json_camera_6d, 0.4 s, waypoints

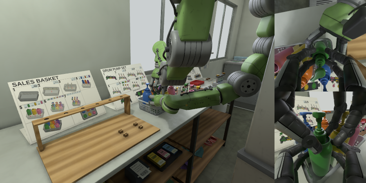R 124 44 952, -16 -6 99, 99 -5 16, 47, tips 19 -31 145, 18 31 146, -18 34 146, -18 -34 146. L 133 1 923, 0 95 31, -84 17 -52, 22, tips 18 19 147, 18 -19 146, -18 -20 147, -18 20 147. Base. Camera 1276, 0 -95 -31
{"right": {"position": [0.124, 0.044, 0.952], "rotation": [-0.039, -0.997, -0.069, 0.986, -0.050, 0.158], "gripper": 0.047, "thumb": [0.019, -0.031, 0.145], "index": [0.018, 0.031, 0.146], "middle": [-0.018, 0.034, 0.146], "ring": [-0.018, -0.034, 0.146]}, "left": {"position": [0.133, 0.001, 0.923], "rotation": [0.545, 0.259, -0.797, -0.838, 0.169, -0.519], "gripper": 0.022, "thumb": [0.018, 0.019, 0.147], "index": [0.018, -0.019, 0.146], "middle": [-0.018, -0.020, 0.147], "ring": [-0.018, 0.020, 0.147]}, "base": [0.000, 0.000, 0.000]}

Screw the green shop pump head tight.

{"right": {"position": [0.124, 0.046, 0.952], "rotation": [-0.040, -0.997, -0.073, 0.986, -0.052, 0.158], "gripper": 0.032, "thumb": [0.018, -0.009, 0.138], "index": [0.018, -0.003, 0.134], "middle": [-0.018, -0.003, 0.133], "ring": [-0.018, 0.003, 0.133]}, "left": {"position": [0.119, 0.003, 0.922], "rotation": [-0.200, 0.304, -0.932, -0.980, -0.060, 0.190], "gripper": 0.022, "thumb": [0.018, 0.019, 0.147], "index": [0.018, -0.019, 0.146], "middle": [-0.018, -0.013, 0.145], "ring": [-0.018, 0.010, 0.144]}, "base": [0.000, 0.000, 0.000]}
